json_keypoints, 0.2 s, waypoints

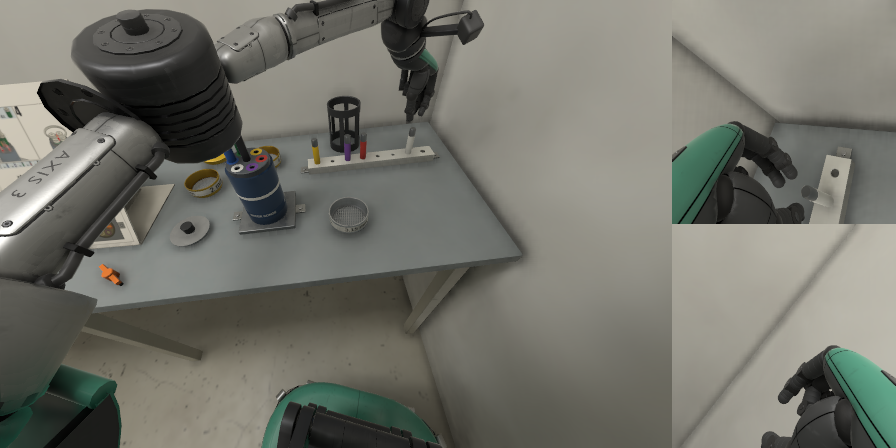R 481 -96 685, 58 0 -82, 82 -1 57, 17, tips 15 24 124, 15 70 126, 6 43 74, -10 40 66, -22 39 60. L 729 -28 129, -1 1 -100, -89 45 1, 22, tips 15 -29 125, 24 -65 126, 6 -65 125, -10 -40 66, -22 -39 60. Base. Head 13 38. Camera 188 19 386, 60 18 -78, 22 -97 -6
{"right": {"points": [412.5, -96.2, 783.6, 466.2, -96.0, 674.7, 496.8, -96.4, 696.2], "thumb": [15.3, 24.1, 124.5], "index": [15.4, 69.7, 125.5], "middle": [6.2, 43.2, 74.2], "ring": [-9.8, 39.9, 66.0], "little": [-21.5, 38.9, 59.9]}, "left": {"points": [730.6, -28.9, 249.3, 710.8, -18.9, 129.6, 748.2, -37.7, 129.1], "thumb": [14.9, -28.5, 124.6], "index": [23.7, -65.5, 125.9], "middle": [6.4, -65.3, 125.4], "ring": [-10.2, -40.3, 65.8], "little": [-21.8, -38.7, 59.7]}, "base": [0.0, 0.0, 0.000], "head": [0.225, 0.659]}

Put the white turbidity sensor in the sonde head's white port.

{"right": {"points": [412.0, -95.2, 783.9, 465.7, -95.0, 674.9, 496.4, -95.4, 696.6], "thumb": [15.2, 24.2, 124.5], "index": [15.3, 69.9, 125.5], "middle": [6.2, 43.3, 74.4], "ring": [-9.9, 39.9, 65.9], "little": [-21.3, 38.9, 59.9]}, "left": {"points": [734.0, -33.9, 239.3, 714.9, -23.6, 119.4, 752.8, -42.3, 119.2], "thumb": [15.1, -28.8, 124.6], "middle": [6.4, -64.9, 125.3], "little": [-21.5, -38.6, 59.7]}, "base": [0.0, -0.1, 0.000]}
